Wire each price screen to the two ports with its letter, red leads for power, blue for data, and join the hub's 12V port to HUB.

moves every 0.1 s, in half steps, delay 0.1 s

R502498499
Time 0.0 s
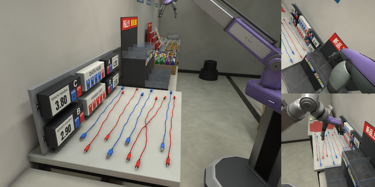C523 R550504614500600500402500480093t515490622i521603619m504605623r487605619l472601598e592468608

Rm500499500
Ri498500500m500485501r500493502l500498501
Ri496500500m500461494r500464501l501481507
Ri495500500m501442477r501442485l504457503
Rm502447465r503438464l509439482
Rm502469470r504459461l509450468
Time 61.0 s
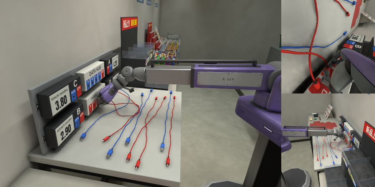C523 R448615483428558538476530408000t521537605i519557602m507533570r492529564l483530557e512573482

R507500499t500500499i500501500r499500500l499500500
Rt501499500r499500500l499500500
R504498499r499500500l501500500
Rt501499499i500500499r501500500l501500500
R506494501t501498499
R519474498498506497500t500495500i499504501m500500502r500500501l501500502
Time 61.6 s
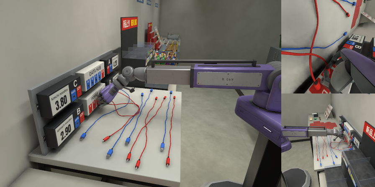C523 R449616483428558538476530408000t521535606i519559603m507533570r492529564l482530557e513573482

R532454495495514491500t498492500i499508502m500500506r499501505l500501505
R545450490492524486500t498495500m500500509r499501506l500500505
R551460487489530483500t497498498i499504501m499502508l500501509
R549468479488532482500t498501499m499503509r500500506l500501505
R540474470488532482500m499503508r500500506
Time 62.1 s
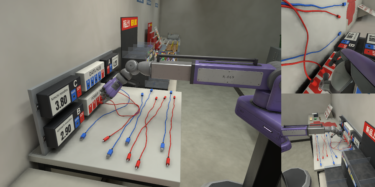C523 R459607481441567545463528411007t519528604i518567605m507534579r492530571l482531564e520561476

R532478460486532483500m500501505l501501502
R527482453484532482500m500501503r500502504l501501505
R525482447484532482500m500501502l500501505
R523484449482532484500l500501502
R522482447482532484500l500500502
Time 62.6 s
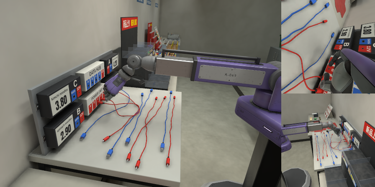C523 R467603470466581549444524421008t518529604i518567605m506536586r492532578l482532569e521554463

R523482446480532485500l500500501
R525484447482530486500
R525484447479530486500
R523482449477532487500
R523482449478532489500
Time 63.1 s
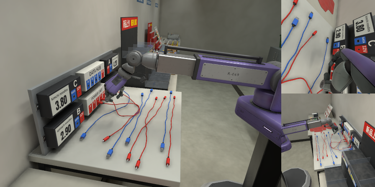C523 R473599456489591540426520435008t518529604i518567605m506536587r492532578l482532570e522548453

R525484447477532490500
R525484447477530490500
R526482446475530491500
R526482446477530493500
R526482446475530494500
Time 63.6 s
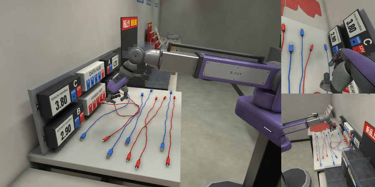C523 R480595442506597521412515454008t518529604i518567605m506536587r492532578l482532570e525544445

R525484447473530496500
R526484446473530496500
R526482446475530497500
R526482446474530500500
R526484446474530500500
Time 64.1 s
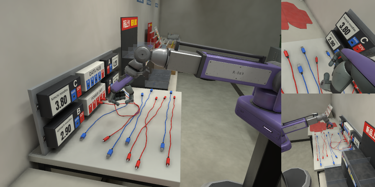C523 R486592428512599500404511474008t518529604i518567605m506536587r492532578l482532570e531543440

R528486445473530501500
R526490446474530503500
R526498446472530504500
R526510449474530506500
R526522452474530506500
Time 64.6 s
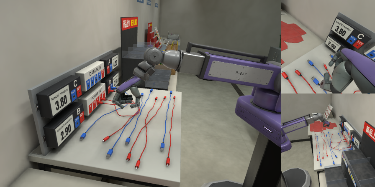C523 R493589412505596472400506501008t518529604i518567605m506536587r492532578l482532570e544545431

R522532454475528507500
R519536462478524507500
R515534470483520508500
R510522484491512505500
hold
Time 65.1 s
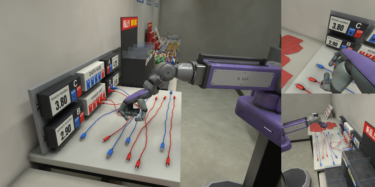C523 R497597401492589455402502521008t518529604i518567605m506536587r492532578l482532570e554556425

hold
hold
R500498500
B499499500
B494494500
B485484500
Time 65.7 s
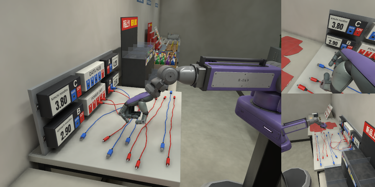C523 R497598401492589455402502522008t518529604i518567605m506536587r492532578l482532570e554556426

B474474500
B466465500
R504496505 B462461500
B461460500
B464464501
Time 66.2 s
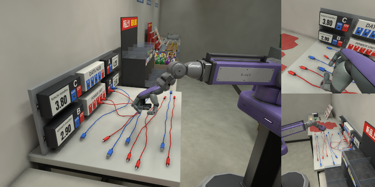C523 R511598424492589455402502522008t518529604i518567605m506536587r492532578l482532570e568555448

B471471501
B479479500
B490490500
hold
hold
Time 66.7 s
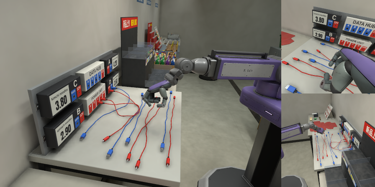C523 R519597435492589455402502522008t518529604i518567605m506536587r492532578l482532570e575556458

hold
hold
R509508470
R517520435
R526528408
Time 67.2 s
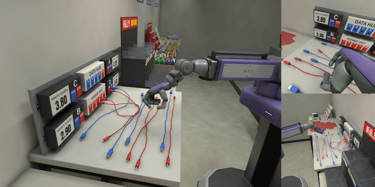C523 R520600428492589455402502522008t518529604i518567605m506536587r492532578l482532570e577557453

R530530400
R536534397
R539536401
R538548403
R532556411
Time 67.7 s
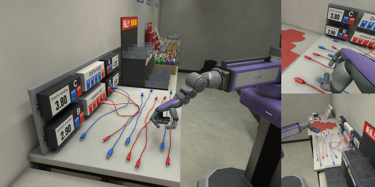C523 R529609402491589455402502522008t518529604i518567605m506536587r492532578l482532570e583565433

R525560429
R517552451
R509530475
R504510492
hold
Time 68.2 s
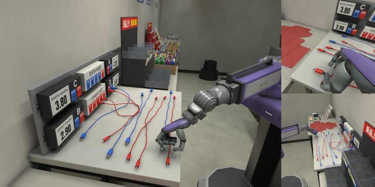C523 R532620390492589455402502522008t518529604i518567605m506536587r492532578l482532570e586573423

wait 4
R499498506
hold
hold
hold
R497516487
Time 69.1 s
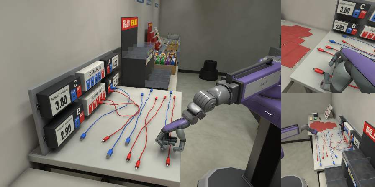C523 R532620391492589455402502522008t518529604i518567605m506536587r492532578l482532570e586573424

R494534474502498499500
R492542471
R495536481499498498500
R498522491
hold
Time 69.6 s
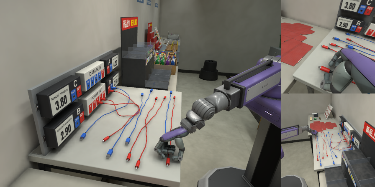C523 R531628386493589455402503520008t518529604i518567605m506536587r492532578l482532570e583580419

R501500502i500500501
Rt500502500i500499501
Rt500505500i501496501
R501502502i500496500
Ri500496500
Rt500502500i500496500
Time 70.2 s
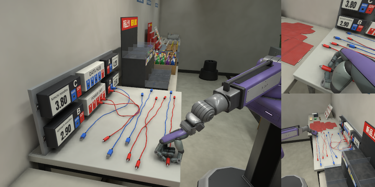C523 R531628385493589455402503520001t518533604i518562604m506536587r492532578l482532570e583580419

Ri501496500
Rt500502500i501496500
Rt499500500i500499500
Rt500501499i500498499m500500499r500499499
Rt500503497i500496497m500498496r500499496l501499497
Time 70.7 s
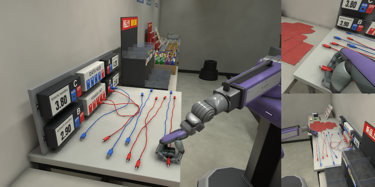C523 R531628385493589455402503520000t518534604i519559604m506536587r492532578l482532570e583580419

Rt501505497i501495497l502499496
Rt500503498i501496498m500498496r500499496
R500500503t500502500m500498496r500499496l502500496
Ri500497499m500498496r500499496l501499496
Rm500499496r500499496l501500497
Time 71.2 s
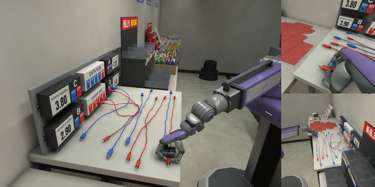C523 R531629385493589455402503520000t518536604i519559604m506533581r492530573l483531564e583580419

Rt499502499i500496499m500499496r500499496l500500498
Rt500503498i501495498r500499496l500500498
Rm500499496r500499496l500500498
Rt500504498i501494497m500499496r500499496l501500497
Rt499505497r500499496
R500484503500502500500i501493496m500500497r500500496l501500498
R498456507500506500500t500505497m500500497
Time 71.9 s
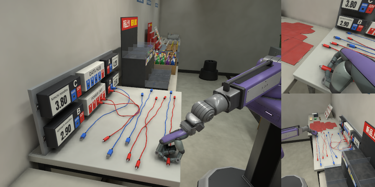C523 R531628386493589455402503521000t518536604i519558604m507532573r492528566l483531558e583580419

R491432520499512498500t500504498i501494497r500500497l500500499
R480424539499520496500t500502499i501496498m500501498r499501498
R468426559499526496500t500501499i501497499m500501501l500500502
R457436575499530496500t500502498i501496498m500501502r499501500
R450444585498534494500t500503498i501495497
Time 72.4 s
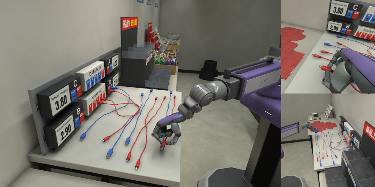C523 R526612394489589456407506535000t518536604i519559604m507533571r492529565l483531557e581568421

R448450589498536494500m501500500r500500499
R447456593498536494500t500504497i501494496m500500499r500500498l501500500
R445466595496536495500t500505497i501493496m500500498r500500497
R443476596496536495500l501500499
R445486598496536495500m500500498
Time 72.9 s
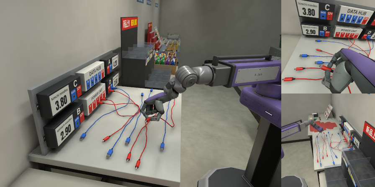C523 R511601419480589458424513564000t518536604i519558604m507533571r492529565l483530557e568556434

R444494600496538495500
R444500600496536495500
R443504599498536497500
R443506599498536497500
R445506598498536497500
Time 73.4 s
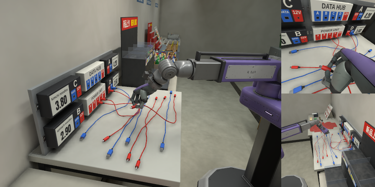C523 R496601445471588463448518584000t518536604i519558604m507533570r492529564l483530557e552555447

R443506599495534497500
R445506598495534497500
R443506599496536498500t500504497i501494497
R445506598496536498500
R445508598494534499500t500505497i501493496
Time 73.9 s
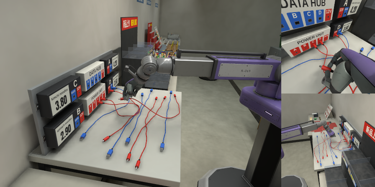C523 R481603470463587469477524594000t518536604i519558604m507533570r492529564l483530557e534555462

R446512596494534499500
R445520595494536499500
R445530592494534499500t500504497i501494496
R447544591496534501500t500503498i501495497
R453548579496530501500t500504498i501494497
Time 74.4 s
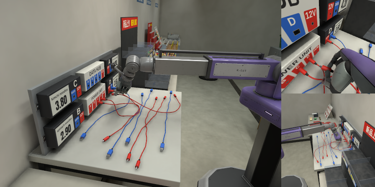C523 R466610494455586476506529596000t518536604i519558604m507533570r492529564l483530557e515561478

R465546559496524501500t500505497i501493496
R477532539498516501500
R491516517500508500500t500504498i501494497
Rt501502498i501496498
Rt500501499m500500503r500501500l501501503
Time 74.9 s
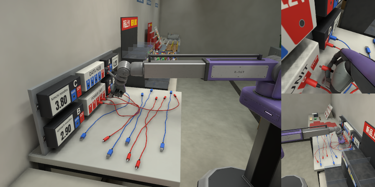C523 R460618503452586481517531593000t518536604i519559604m507533570r492529564l483530557e508567484

Rm500500504r500500502l501501504
Ri501497498m500500505l501500504
Rr499500502l500500504
hold
R502496499
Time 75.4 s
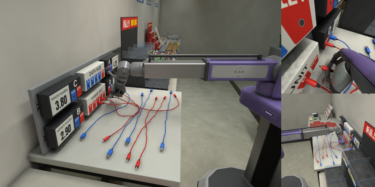C523 R460618502453586481517531594000t518536604i519559604m507533575r492529568l483531561e508567484

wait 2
R503498500
hold
R501498502500502503500t500502498i500495497m500501501
R492496503501504504500t501505497i501493496m500500499r500500497l501500500
R487494506499508506500m500500497r500500496l501500498
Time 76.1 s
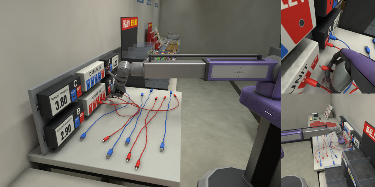C523 R460617502451585481518531593000t518536604i519559604m507533576r492529568l482531561e508567483

R484496505501506504500t500506497i501492496m500499496
R488498504t500506497m500500496r500500496l501500498
R494498502
R497496502
R497496502
